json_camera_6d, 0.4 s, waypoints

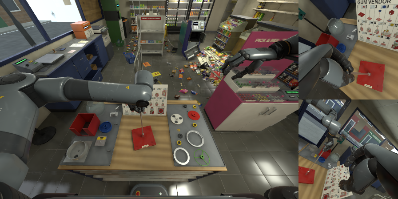R 360 -113 440, -40 58 71, -90 -40 -17, 35, tips 17 21 124, 26 72 125, 6 72 124, -13 41 67. L -46 58 558, 27 77 58, 82 14 -56, 1, tips 17 -38 123, 25 -58 125, 6 -53 125, -13 -41 67. Base. Head 0 46. Camera 811, 0 -70 -72
{"right": {"position": [0.360, -0.113, 0.440], "rotation": [-0.189, 0.709, -0.680, -0.898, -0.405, -0.172], "gripper": 0.035, "thumb": [0.017, 0.021, 0.124], "index": [0.026, 0.072, 0.125], "middle": [0.006, 0.072, 0.124], "ring": [-0.013, 0.041, 0.067]}, "left": {"position": [-0.046, 0.058, 0.558], "rotation": [0.510, -0.623, 0.593, 0.818, 0.136, -0.559], "gripper": 0.001, "thumb": [0.017, -0.038, 0.123], "index": [0.025, -0.058, 0.125], "middle": [0.006, -0.053, 0.125], "ring": [-0.013, -0.041, 0.067]}, "base": [0.000, 0.000, 0.000], "head": [0.000, 0.802]}

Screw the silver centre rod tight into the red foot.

{"right": {"position": [0.361, -0.113, 0.440], "rotation": [-0.190, 0.709, -0.680, -0.898, -0.405, -0.172], "gripper": 0.035, "thumb": [0.017, 0.020, 0.124], "index": [0.026, 0.072, 0.125], "middle": [0.006, 0.072, 0.124], "ring": [-0.013, 0.041, 0.067]}, "left": {"position": [-0.045, 0.059, 0.557], "rotation": [0.618, -0.570, 0.542, 0.747, 0.210, -0.631], "gripper": 0.001, "thumb": [0.017, -0.042, 0.122], "index": [0.025, -0.056, 0.124], "middle": [0.006, -0.051, 0.124], "ring": [-0.013, -0.041, 0.066]}, "base": [0.000, 0.000, 0.000], "head": [0.000, 0.802]}
